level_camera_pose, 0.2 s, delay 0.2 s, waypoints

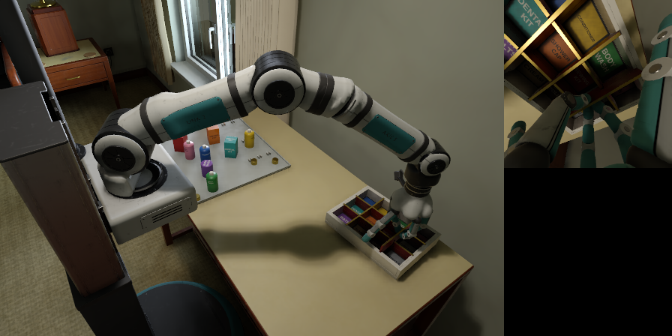R 414 733 607, 1 100 -4, 62 -4 -79, 4, tips 0 -6 146, 118 -38 124, 7 11 146, -7 10 146, -112 -36 130. Base. Camera 799, 0 64 77, 100 0 0
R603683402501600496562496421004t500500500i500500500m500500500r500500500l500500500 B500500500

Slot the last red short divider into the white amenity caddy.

R603684401502600497562496421000t500510494i501500499m496493496r504492495
